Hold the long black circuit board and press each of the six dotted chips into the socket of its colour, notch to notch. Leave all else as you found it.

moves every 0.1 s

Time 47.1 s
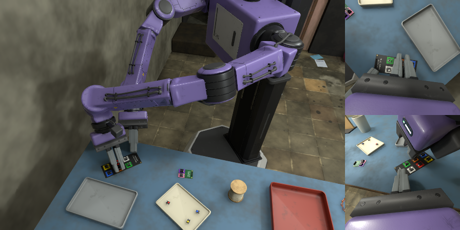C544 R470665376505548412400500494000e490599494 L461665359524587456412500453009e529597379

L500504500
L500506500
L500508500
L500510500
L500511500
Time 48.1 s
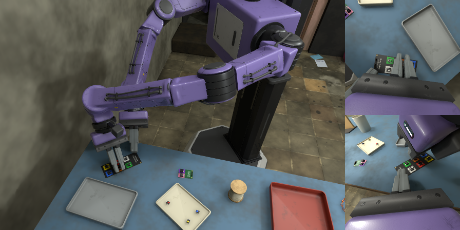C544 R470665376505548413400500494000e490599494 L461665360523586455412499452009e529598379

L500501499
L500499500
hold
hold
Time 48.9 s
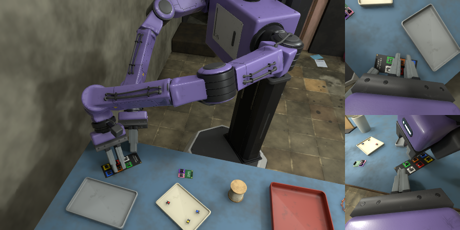C544 R470665376505548412400500494000e490599494 L461664360524586456412500453015e529597379

hold
L500501499
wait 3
L501497499500501500500
L503493497500502500500
L509489491499506499500
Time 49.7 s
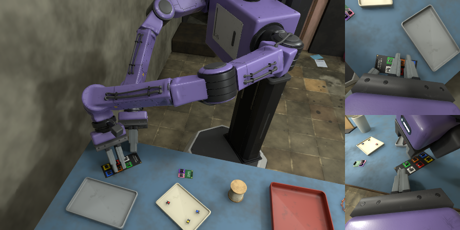C544 R470665376505548412400500494000e490599494 L461664359523586455412500453015e530596378

L517488484498510499515
L526489476496515498500
L533491471495519498500
L538493468495522498500
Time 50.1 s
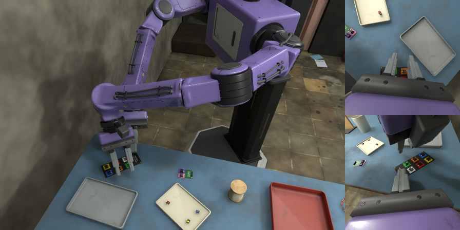C544 R470665376505548412400500494000e490599494 L468660353518584449406499466030e538592370

L540495466495523498500
L541496466495523498500
L541497466494523498500
L541498467494524499500
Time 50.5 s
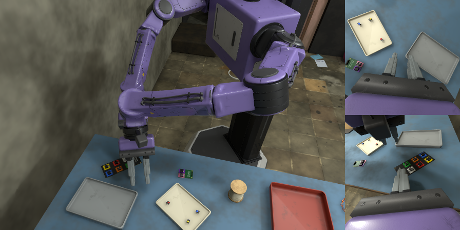C544 R470665376505548412400500494000e490599494 L481658342505581442400500490030e556589358

L541498467494524500500
L541498467494524500500
L541498467494523501500
L541498467494523501500
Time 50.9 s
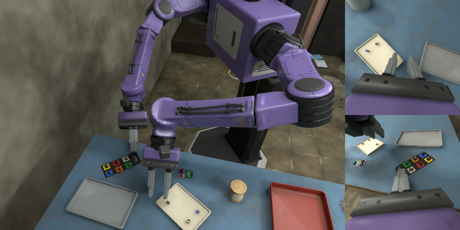C544 R470665376505548412400500494000e490599494 L493657332489577437401500516030e578591352

L540499468494523501500
L537501471494522501500
L533503475495519502500
L526506479496515502500
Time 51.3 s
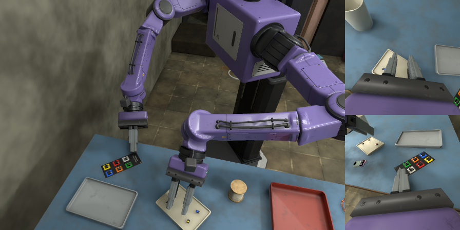C544 R470665376505548412400500494000e490599494 L505657322473573437408500539030e602602352

L520509484497512501500
L513510489
L507509494498504500500
L503506497
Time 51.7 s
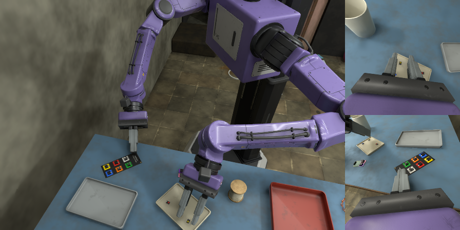C544 R470665376505548412400500494000e490599494 L511660318466571439413500549030e612608355

hold
hold
hold
hold
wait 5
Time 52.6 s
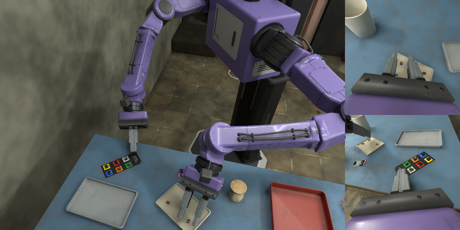C544 R470665376505548412400500494000e490599494 L511660318466571438413500549030e613608356

L499504500500501500485
L499507500
L499509500
L499509499
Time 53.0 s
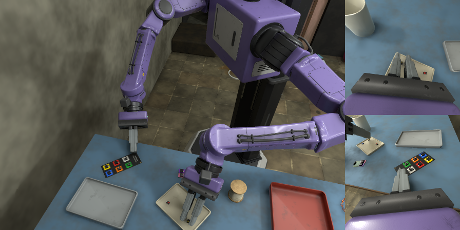C544 R470665376505548412400500494000e490599494 L511662318465571438413500550015e612608356

L499508499
L500506499
L500504500
hold
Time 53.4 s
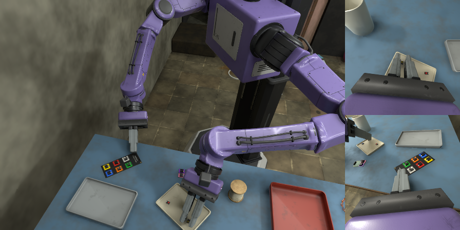C544 R470665376505548412400500494000e490599494 L511664318465571438413500550015e612608355

hold
hold
L499501500500500500485
hold
hold
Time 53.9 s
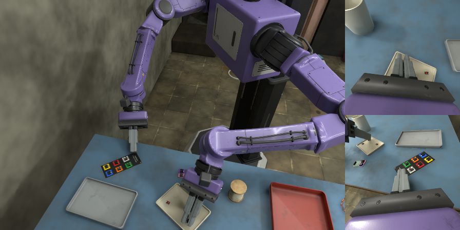C544 R470665376505548412400500494000e490599494 L511664318465570438413500550007e612608355

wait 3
L498496500
L496492502501501500500
L488487508501503500500
L478485516500506500500
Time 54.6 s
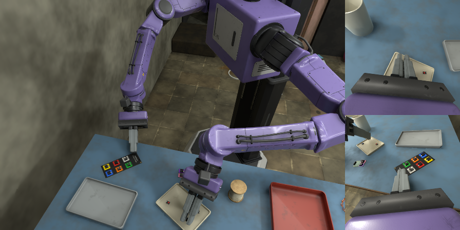C544 R470665376505548412400500494000e490599494 L510662319464571439414500550007e612608355

L464486526500509500500
L452488535500512500500
L445492541500514500500
L442494543500515500500
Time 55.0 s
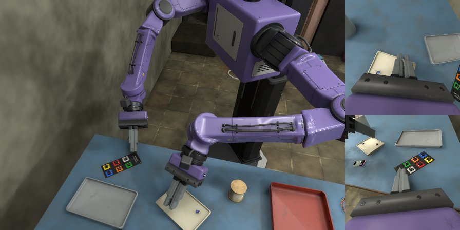C544 R470665376505548412400500494000e490599494 L497658328458570443420500559007e602601352

L441496545501516500500e449475494
L440497545501516500500
L440498545501516500500
L440498546500516500500
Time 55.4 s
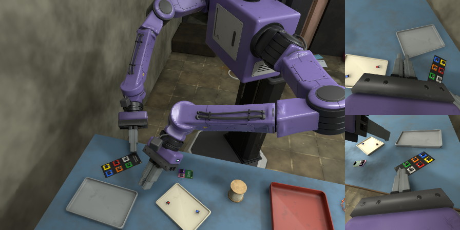C544 R470665376505548412400500494000e490599494 L479657342449571451430500572007e585593351

L440498546500517500500
L441499545500516501500
L446501542501515501500
L452504537501513501500
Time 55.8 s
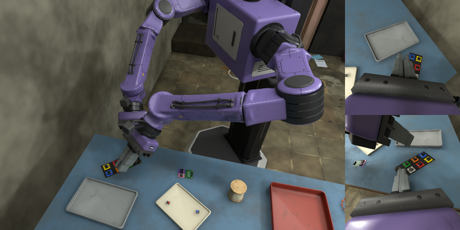C544 R470665376505548412400500494000e490599494 L461656356442571460443501582007e568589354

L462509529501511500500
L472512521500508500500
L483512512
L491510505
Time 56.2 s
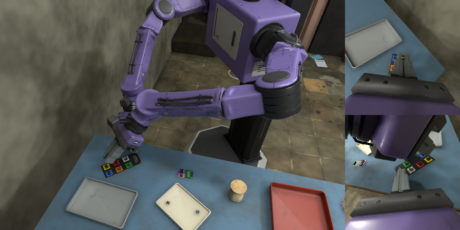C544 R470665376505548412400500494000e490599494 L451659364438571466452500588007e559589357

L496507502
hold
hold
hold
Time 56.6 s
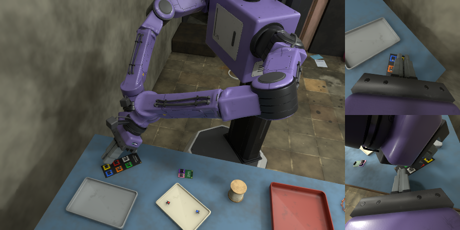C544 R470665376505548412400500494000e490599494 L450661364438571466452500588007e558590357

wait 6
L494503496
L490506494
L490508494
L493507497
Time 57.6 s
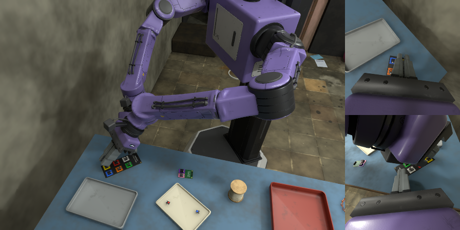C544 R470665376505548412400500494000e490599494 L448662363438571466452500588007e556591358

L497506499
L499504499
L499504499
L499504499
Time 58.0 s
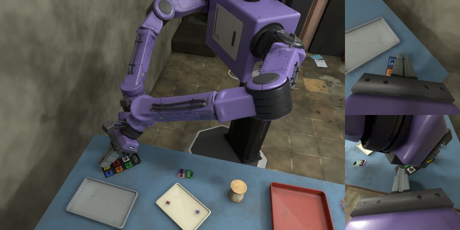C544 R470665376505548412400500494000e490599494 L448663363438571466452500588007e555591358

L499504500
L500504500
hold
hold
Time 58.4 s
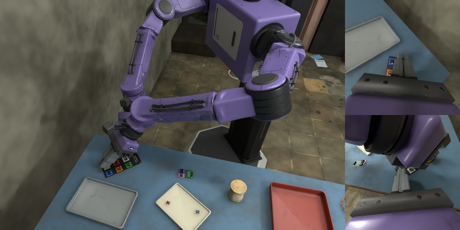C544 R470665376505548412400500494000e490599494 L448664363438570466452500588007e555592358

hold
L500504499
L500506499
L500508499
L499510499
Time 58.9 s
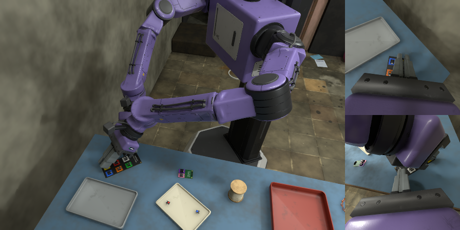C544 R470665376505548412400500494000e490599494 L448664363437570466452500588007e555592358

L499511499
L499512499
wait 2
L500507499
L500504499
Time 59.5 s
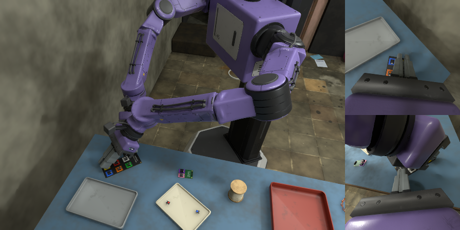C544 R470665376505548413400500494000e490599494 L448664363437569466452500588007e555592358

L500501499
L500500499
L500499499
hold
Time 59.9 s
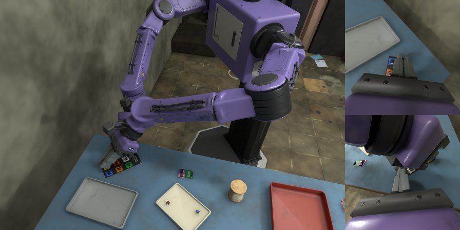C544 R470665376505548412400500494000e490599494 L448664363438570466452500588007e555592358

hold
L499499500
hold
hold
L499500500500500500510
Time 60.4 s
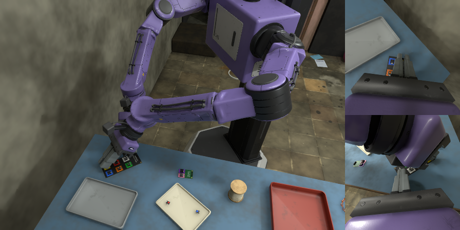C544 R470665376505548412400500494000e490599494 L448664363438571466452500588007e555592358

L499500500500500500507
hold
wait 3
L502497499500501500500
L505493497500502500500
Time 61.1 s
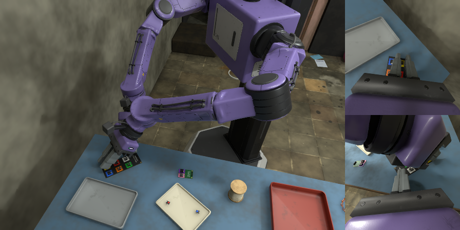C544 R470665376505548412400500494000e490599494 L448664363438571466452500588014e555591358

L514489491500505500500
L525487485500509501516
L539488477500515501500
L551490471500519502500
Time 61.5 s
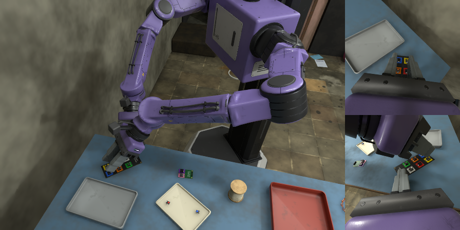C544 R470665376505548412400500494000e490599494 L454660359435570471460500592030e565591354

L559493468500522502500
L563495467500523503500
L564496467500524503500
L564497467500524503500
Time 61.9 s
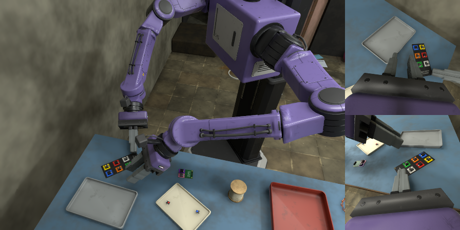C544 R470665376505548412400500494000e490599494 L473658349429569487482500598030e593597351

L564498468500524503500
L565499468500525503500
L566498468501525503500
L565499469501525503500e542525522
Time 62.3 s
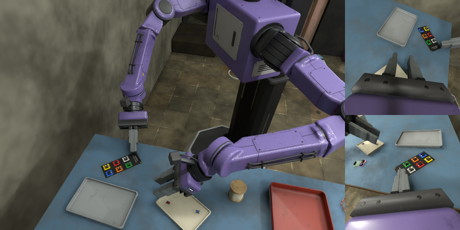C544 R470665376505548412400500494000e490599494 L493657338426567505507501600030e614610356

L560499472501523504500e530519518
L554501475501521503500
L544505479501517502500
L533508484501513501500
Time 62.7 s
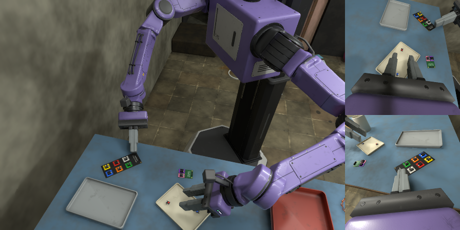C544 R470665376505548412400500494000e490599494 L511657330427565522529500596030e622615361

L521509489501508501500
L511509494
L505506497
hold
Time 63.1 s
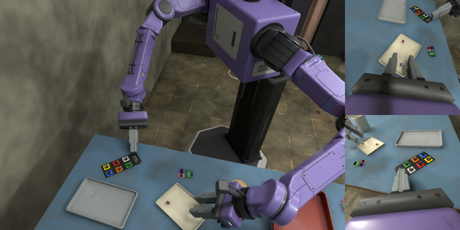C544 R470665376505548412400500494000e490599494 L516660327428564528536500593030e623615362

hold
hold
hold
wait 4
L499504500500499500485
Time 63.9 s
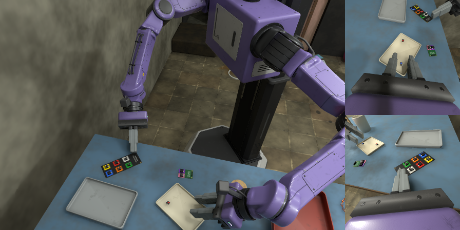C544 R470665376505548412400500494000e490599494 L517660327428564528536500593027e623615362

L499507500500498500500
L500509500
L500509499
L500507499
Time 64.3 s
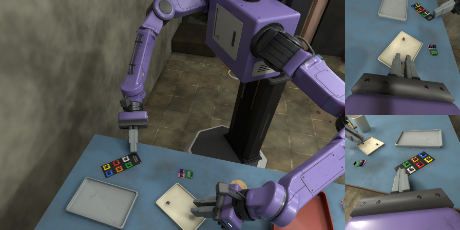C544 R470665376505548412400500494000e490599494 L517663327428564526534500594015e623616362

L499506499
L499504500
hold
hold
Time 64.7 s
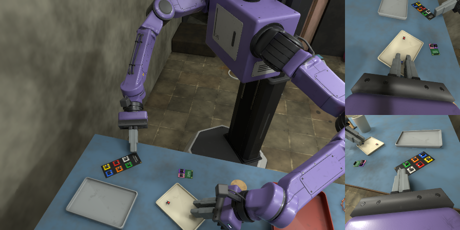C544 R470665376505548412400500494000e490599494 L516664327428564526534500594015e623616362

L500500500500500500485
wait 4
L499501499
hold
hold
hold
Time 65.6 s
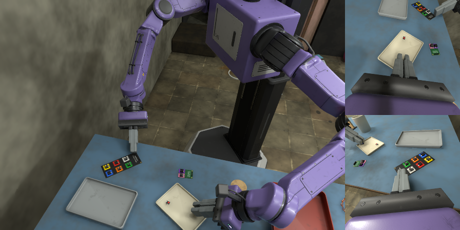C544 R470665376505548412400500494000e490599494 L517664327428564526534500594007e623616362

L498496501
L495491502500498500500
L486487507500495500500
L474485513500491500500
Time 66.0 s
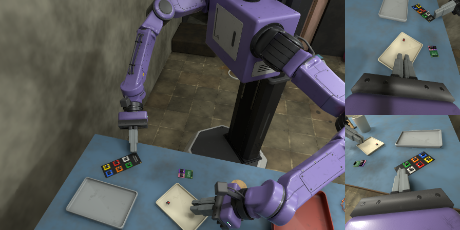C544 R470665376505548412400500494000e490599494 L515662328427564525533500594007e623616362

L459486520500486499500
L446488526500481499500
L437491530500478500500
L434493533500476501500
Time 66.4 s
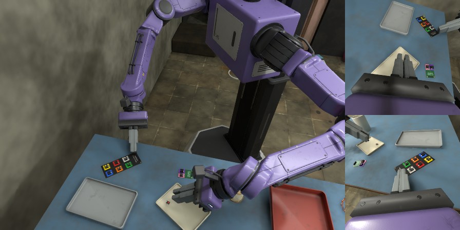C544 R470665376505548412400500494000e490599494 L501658334425566512516500599007e619613359

L432494535500476501500
L432495536500476502500
L432495537500477502500
L432495536500477502500
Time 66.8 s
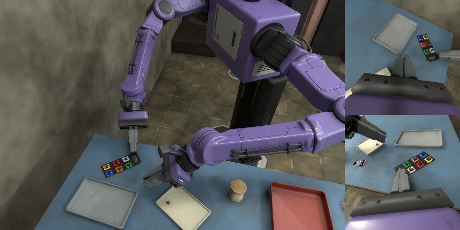C544 R470665376505548412400500494000e490599494 L481657345425566492490500599007e604603352

L432495535499477502500
L433497534499477502500
L438499532499478502500e412479510
L445502529500480502500e421489515
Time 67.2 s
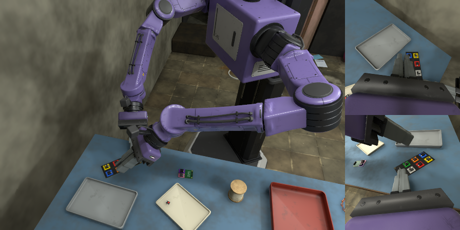C544 R470665376505548412400500494000e490599494 L461656355429565474467500594007e577592352

L457507524500484501500
L468511518500488501500
L480512511
L489510505
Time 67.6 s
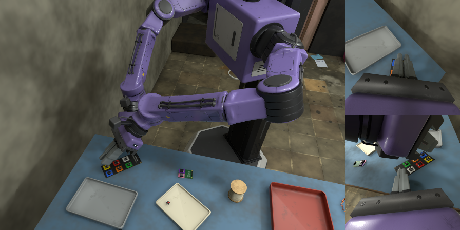C544 R470665376505548412400500494000e490599494 L449658362432564464453500588007e560591356

L495506502
hold
hold
hold
hold
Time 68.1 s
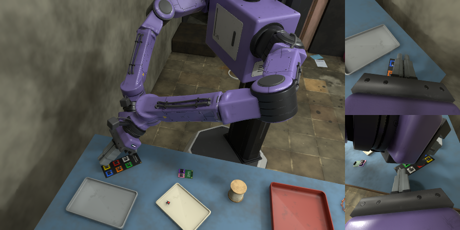C544 R470665376505548412400500494000e490599494 L448659362433564463452500588007e558592357

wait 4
L502502494
L505504489
L508507485
L509508484
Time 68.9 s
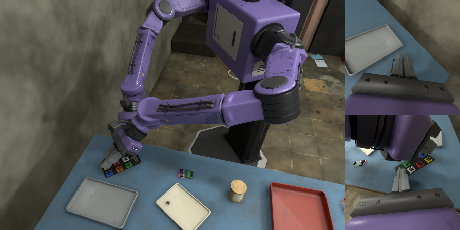C544 R470665376505548412400500494000e490599494 L450661359433564463452500588007e560592356

L507508488
L503507493
L501506497
L500505498
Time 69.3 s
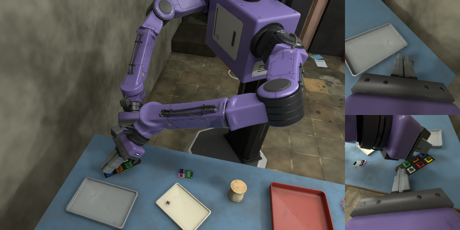C544 R470665376505548412400500494000e490599494 L451662357432564463452500588007e561593355

L500505499
hold
L500504500
L499504500
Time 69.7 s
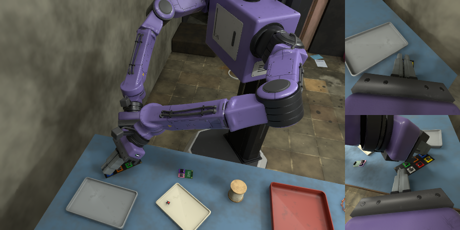C544 R470665376505548412400500494000e490599494 L451663357432564463452500588007e561594355

hold
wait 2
L500505500
L500507500
L500509500
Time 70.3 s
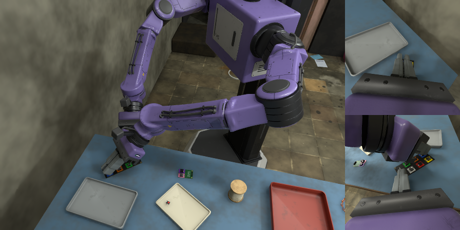C544 R470665376505548412400500494000e490599494 L451664357432563463452500588007e561594355

L500511500
L500512500
hold
L500512500
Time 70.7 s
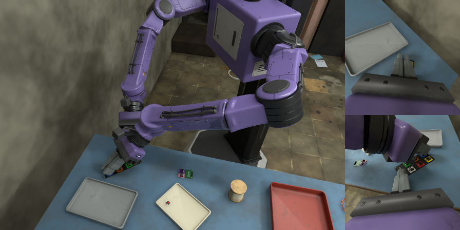C544 R470665376505548413400500494000e490599494 L451664357432563463452500588007e561594355

L500511500
L500508500
L500504500
L500502500
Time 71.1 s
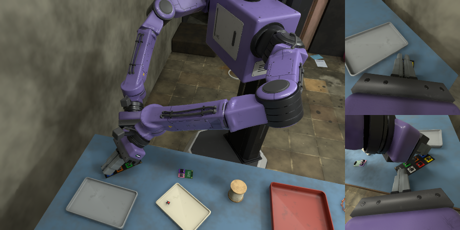C544 R470665376505548412400500494000e490599494 L451664357432563463452500588007e561594355

L500500500
hold
L500499500
hold
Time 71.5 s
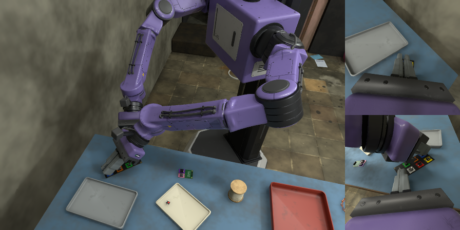C544 R470665376505548412400500494000e490599494 L451664357433564463452500588007e561594355

hold
L499499500500500500510
L499500500500500500507
hold
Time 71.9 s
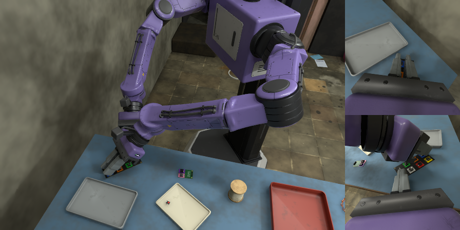C544 R470665376505548412400500494000e490599494 L451664357433564463452500588014e561594355

hold
hold
L500501500
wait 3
L501496499500499500500
L504492497500498500500
L513487493500494500500
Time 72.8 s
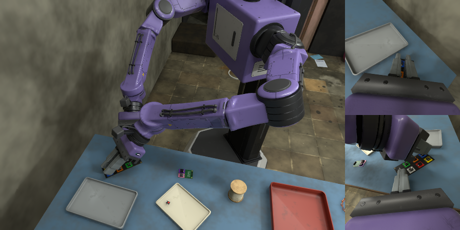C544 R470665376505548412400500494000e490599494 L452662357433564462451500587014e562593355

L524486488499490501516
L538487480499485502500
L550491474498480502500
L558494468498477502500
